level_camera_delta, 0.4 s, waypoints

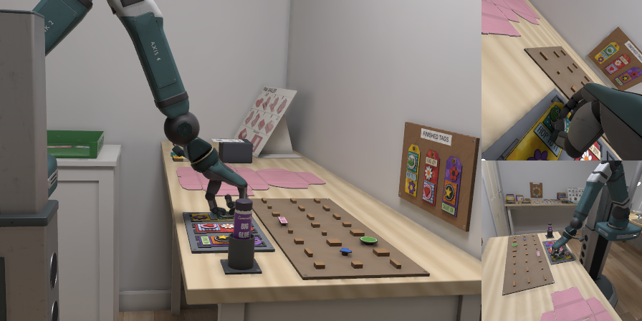R -16 341 1201, 0 100 -1, 96 0 29, 0, tips 18 36 106, 18 58 108, 6 44 71. Base. Camera 343, 1 17 99, 100 -4 0

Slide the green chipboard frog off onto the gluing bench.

R500494500500500500501t500500500i500501500m500500503 B500500500
